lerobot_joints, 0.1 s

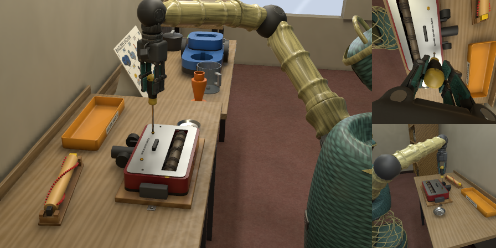R joints 143 48 59 98 125 97 -22, 677 -286 205, 0 0 -100, 90 -43 0, 31. Torso joints 403. Camera 432 1051 744, 9 -89 -44, -99 -11 2
{"j1.pos": 143.4, "j2.pos": 47.6, "j3.pos": 59.0, "j4.pos": 97.6, "j5.pos": 124.8, "j6.pos": 97.2, "j7.pos": -21.7, "grip.pos": 27, "t1.pos": 403.3}

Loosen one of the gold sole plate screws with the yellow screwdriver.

{"j1.pos": 140.4, "j2.pos": 48.8, "j3.pos": 63.2, "j4.pos": 97.6, "j5.pos": 123.0, "j6.pos": 99.2, "j7.pos": -47.9, "grip.pos": 19, "t1.pos": 403.2}
